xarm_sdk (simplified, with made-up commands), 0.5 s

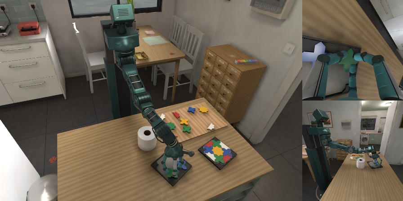R 783 47 38, 51 -18 -84, 10 -96 27, 27, tips 0 -25 153, 12 7 148, -24 14 153. Base. Camera 1186 -248 908, -72 29 -64, 35 94 3
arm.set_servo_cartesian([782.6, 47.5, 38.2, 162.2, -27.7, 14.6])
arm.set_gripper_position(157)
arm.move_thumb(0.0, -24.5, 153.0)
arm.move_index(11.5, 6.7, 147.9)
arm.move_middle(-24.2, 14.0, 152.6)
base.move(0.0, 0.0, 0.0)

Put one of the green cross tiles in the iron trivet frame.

arm.set_servo_cartesian([786.0, 46.6, 32.6, 162.2, -27.7, 14.6])
arm.set_gripper_position(71)
arm.move_thumb(0.0, -14.5, 149.6)
arm.move_index(12.2, 6.7, 148.6)
arm.move_middle(-10.3, 8.0, 146.8)
